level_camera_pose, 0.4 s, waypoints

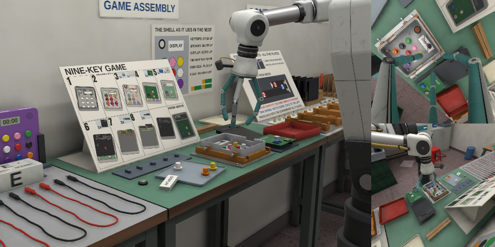R 157 283 1286, -12 99 11, 30 -7 95, 63, tips 0 -38 199, 32 19 199, -33 19 200. Camera 1151, 0 22 98, 100 -1 0
R539571571488599511530493595063t500500500i500500500m500500500

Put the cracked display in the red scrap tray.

R525573567485598514520489597064t500499500
